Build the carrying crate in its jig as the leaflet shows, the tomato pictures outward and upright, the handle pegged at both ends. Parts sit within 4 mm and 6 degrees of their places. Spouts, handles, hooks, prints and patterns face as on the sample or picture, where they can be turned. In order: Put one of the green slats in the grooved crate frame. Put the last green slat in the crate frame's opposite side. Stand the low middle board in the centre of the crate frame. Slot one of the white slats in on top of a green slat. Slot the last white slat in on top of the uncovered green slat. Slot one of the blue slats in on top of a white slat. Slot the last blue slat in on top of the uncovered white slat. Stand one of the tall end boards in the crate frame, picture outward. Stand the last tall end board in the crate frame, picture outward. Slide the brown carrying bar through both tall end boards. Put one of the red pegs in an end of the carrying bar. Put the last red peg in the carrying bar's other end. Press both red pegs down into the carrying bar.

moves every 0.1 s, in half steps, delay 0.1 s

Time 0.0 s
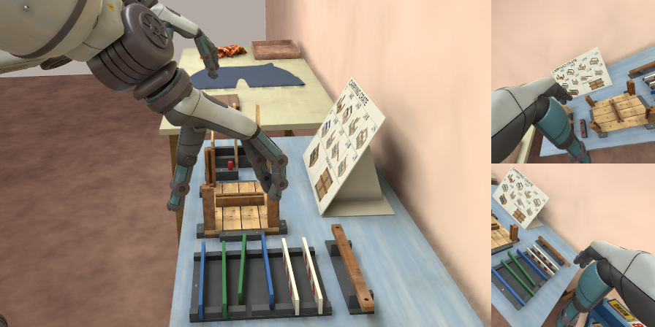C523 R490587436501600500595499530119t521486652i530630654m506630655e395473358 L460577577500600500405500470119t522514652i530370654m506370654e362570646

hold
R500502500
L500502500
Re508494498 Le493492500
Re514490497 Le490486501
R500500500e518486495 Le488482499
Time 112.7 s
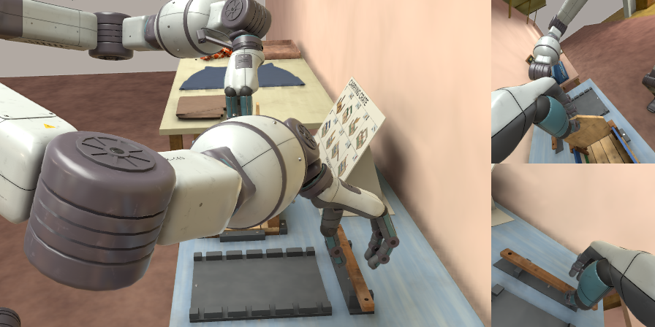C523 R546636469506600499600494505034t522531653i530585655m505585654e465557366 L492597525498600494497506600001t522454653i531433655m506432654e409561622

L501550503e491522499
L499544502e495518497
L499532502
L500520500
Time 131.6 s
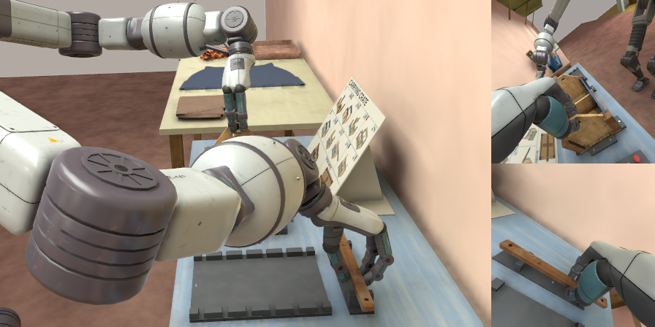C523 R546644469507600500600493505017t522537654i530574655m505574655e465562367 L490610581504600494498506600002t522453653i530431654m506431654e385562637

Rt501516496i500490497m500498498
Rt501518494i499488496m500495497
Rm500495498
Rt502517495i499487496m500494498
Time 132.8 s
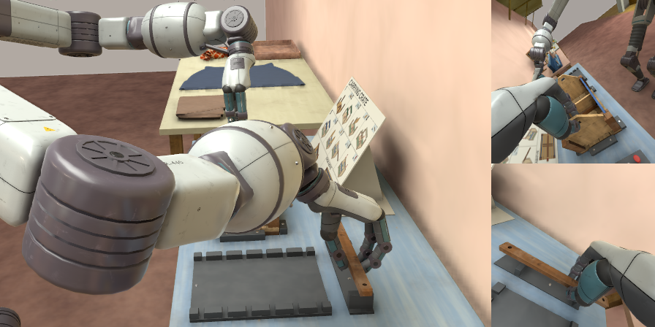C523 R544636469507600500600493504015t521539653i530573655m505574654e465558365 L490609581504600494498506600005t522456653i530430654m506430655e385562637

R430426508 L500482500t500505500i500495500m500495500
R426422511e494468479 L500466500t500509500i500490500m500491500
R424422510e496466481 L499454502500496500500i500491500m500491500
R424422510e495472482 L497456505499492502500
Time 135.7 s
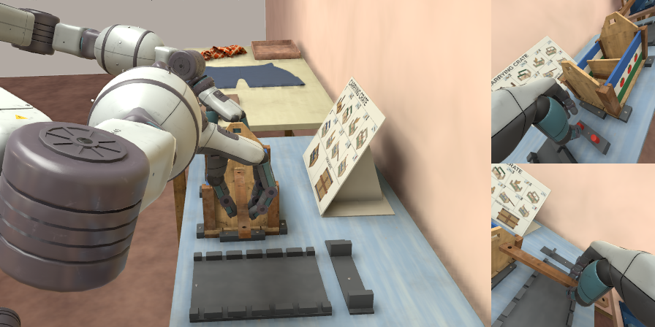C523 R496613475507600500600493504015t522539653i530573655m506574654e461552359 L484635602506600497412507546024t522464653i530420654m506420655e351561646

Rt502518495
hold
Rt501517495
hold
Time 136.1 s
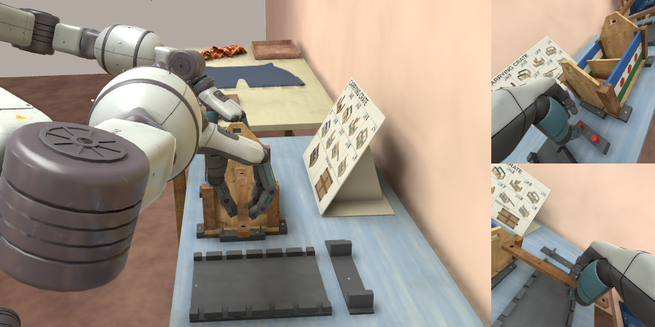C523 R496613475507600500600493504015t522539653i530574655m506575654e461552359 L484635602506600497412507546024t522464653i530420654m506420655e351561646

hold
hold
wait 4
R499498504507498500500
R499498509512498501500
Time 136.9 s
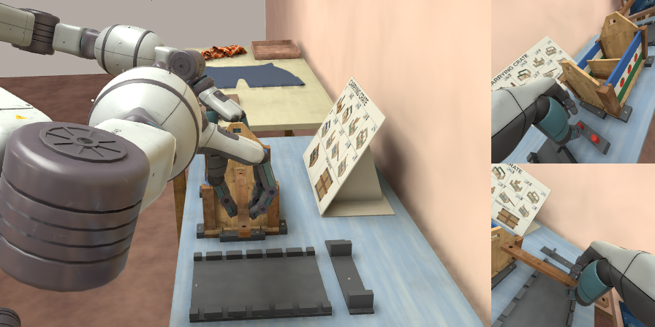C523 R496613476507600500600493504015t522540653i530574655m506575654e461552358 L484635602506600497412507546024t522464653i530420654m506420655e351561646

R498500513510498499500
R499500516
R499500519
R499500519
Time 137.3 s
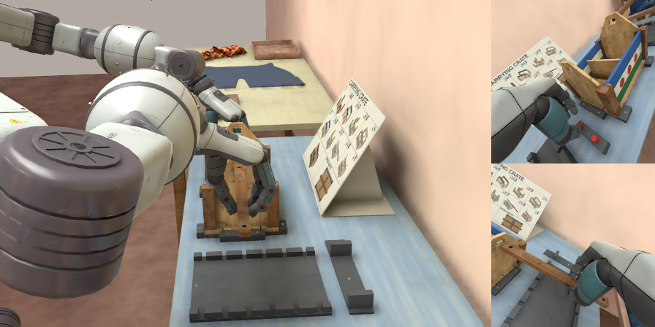C523 R495613478507600506600493505015t522540653i530574655m506575654e460553358 L484634602506600497412507546024t522464653i530420654m506420655e351561646

R499500519
R499500516
R499500512
L500500500500498500500
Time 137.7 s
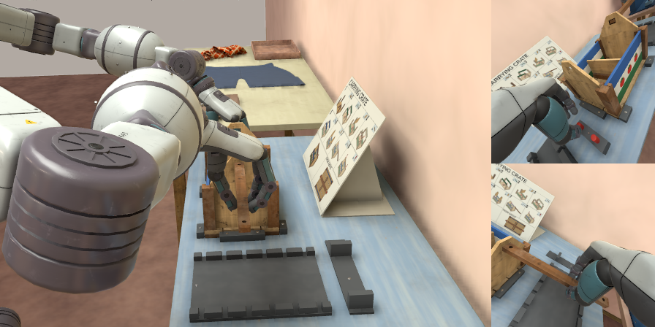C523 R495613482507600506600493505015t522540653i530574655m506575654e463555361 L484635602506600497412507546024t522464653i530420654m506420655e351561646

hold
hold
hold
hold
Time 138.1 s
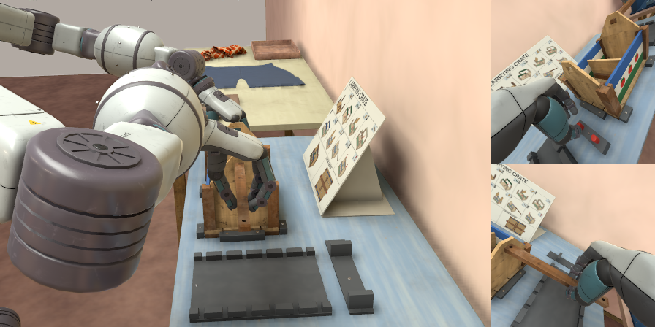C523 R495613483507600506600493505015t522540653i530574655m506575654e463555362 L484635602506600497411507546024t522464653i530420654m506420655e351561647

R499498516
R498498532498502499500
R497500551e535510552
R497500558
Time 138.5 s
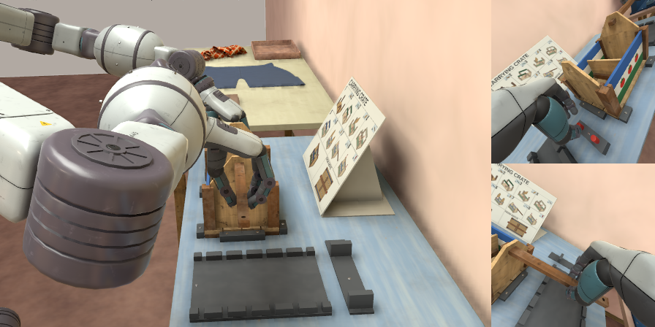C523 R495613487507600505600492504015t522540653i530574655m506575654e465556365 L484634602506600497411507546024t522464653i530420654m506420655e351561646

R498498561 L500500500
R497498558
R496500560
R498500561e527510564
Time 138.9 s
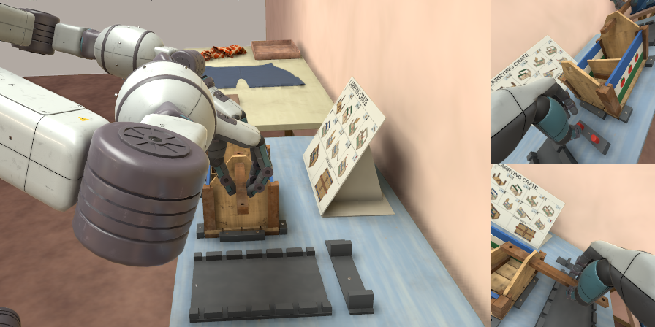C523 R494613499507600505600492504015t522540653i530574655m506575654e472559378 L484635602506600497411507546024t522464653i530420654m506420655e351561647

R498500561e526506563
R498498557e522506558
R496500545
R498500535
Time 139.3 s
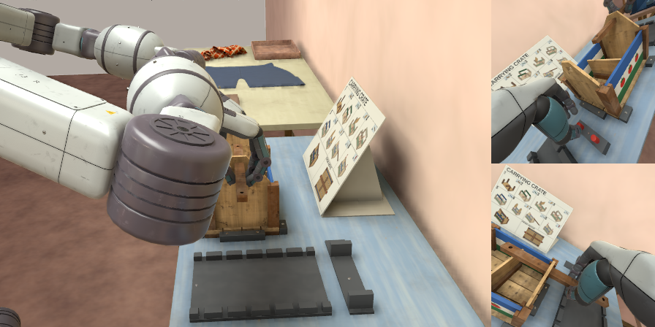C523 R494613511507600505600492504015t522540653i530574655m506575654e477561391 L484635602506600497411507546024t522464653i530420654m506420655e351561646

R498500528
R499500523
R500500514
hold
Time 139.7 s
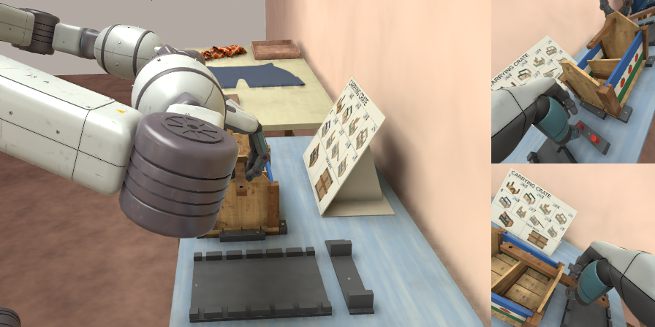C523 R494613516507600505600492504015t522540653i530574655m506575654e479563398 L484635602506600497411507546024t522464653i530420654m506420655e351561646

hold
hold
Rt501508498i500495499m500498499
R500498500t500499500i500499500m500499500
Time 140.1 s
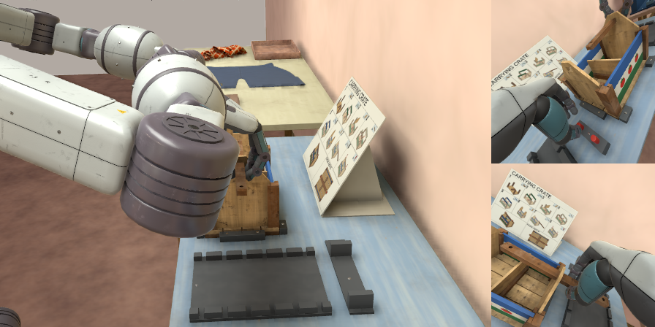C523 R494613517508600505600492504015t522540653i530574655m506575654e479563398 L484635602506600497411507546024t522464653i530420654m506420655e351561646

Ri500501500m500501500
R500498500
Rt500500499i500501500m500502500
R500496500t500499500i500501500
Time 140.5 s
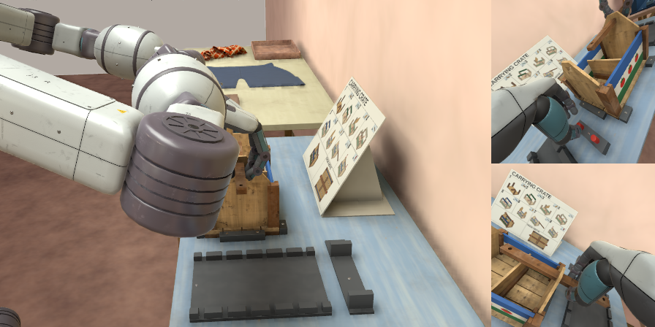C523 R494613517508600505600492504018t522537653i530576655m506576654e479563398 L484635602506600497411507546024t522464653i530420654m506420655e351561646

R500484500t500495500i500505500m500505500
R499468502t500492500i500511499m500508500e508480503
R501454510t500494500i500509499e513474513
R500448526497500501500t500497500i500505499e518474534
